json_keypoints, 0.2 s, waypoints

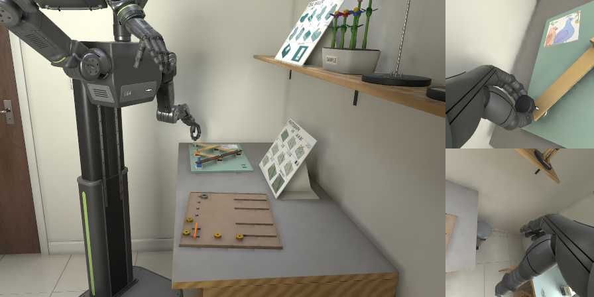R 452 -305 582, 0 0 -100, 100 0 0, 81, tips 13 -10 103, 18 89 104, 3 90 105, -11 90 102, -24 88 86. L -89 701 70, 2 -2 -100, -15 -99 2, 25, tips 12 -20 104, 20 -57 105, 6 -57 105, -8 -36 47, -18 -35 43. Base. Camera 1067 -1019 657, -46 83 -30, 87 50 3
{"right": {"points": [452.1, -305.3, 702.0, 401.7, -305.3, 582.1, 502.3, -305.3, 582.0], "thumb": [12.6, -10.4, 103.3], "index": [17.7, 89.0, 104.3], "middle": [3.3, 89.6, 105.3], "ring": [-10.5, 89.9, 102.2], "little": [-23.7, 87.8, 85.8]}, "left": {"points": [-91.5, 704.4, 189.8, -92.2, 679.4, 70.3, -85.4, 723.5, 69.4], "thumb": [12.2, -19.6, 104.5], "index": [20.4, -56.5, 105.4], "middle": [5.6, -57.1, 105.0], "ring": [-8.2, -35.6, 46.7], "little": [-18.3, -34.9, 42.9]}, "base": [0.0, 0.0, 0.000]}

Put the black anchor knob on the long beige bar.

{"right": {"points": [452.1, -304.9, 702.0, 401.7, -304.9, 582.1, 502.3, -304.9, 582.0]}, "left": {"points": [-85.4, 702.7, 180.8, -85.1, 684.9, 61.2, -80.5, 714.8, 60.5], "thumb": [14.4, -33.8, 100.5], "index": [19.2, -48.4, 103.3], "middle": [4.5, -51.6, 102.7], "ring": [-8.4, -34.9, 47.1], "little": [-18.0, -34.9, 42.9]}, "base": [-0.3, -0.7, -0.001]}
